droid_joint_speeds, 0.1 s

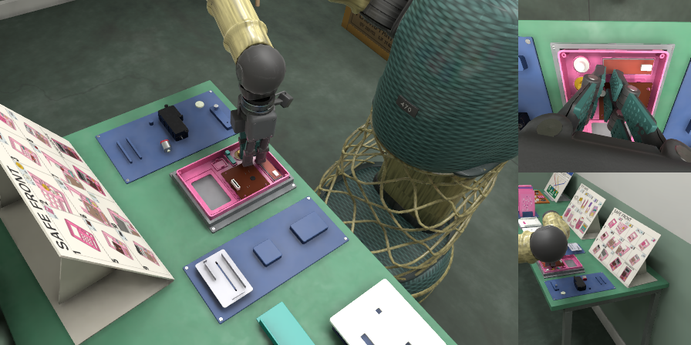R joints 118 42 69 124 -73 -78 -86, 580 -100 42, -1 0 -100, 30 95 0, 10. Torso joints 443. Camera 1017 394 799, -43 -46 -78, -79 60 8

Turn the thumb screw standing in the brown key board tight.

[0.13, -0.05, -0.16, -0.03, 0.07, 0.15, 1.89, 0.94, -0.005]
